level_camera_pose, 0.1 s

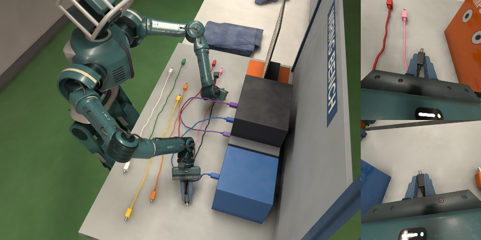R 56 1140 567, 5 62 -78, -100 1 -5, 17. L 242 1140 1170, 41 61 68, 86 0 -51, 17. Base. Camera 1166, 2 76 65, 100 -3 0
R514785392505562422400501495017 L561785542541561568586500449017 B500500500

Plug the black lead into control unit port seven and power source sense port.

R513777392503563422400501497001 L558778540539561569587500450000
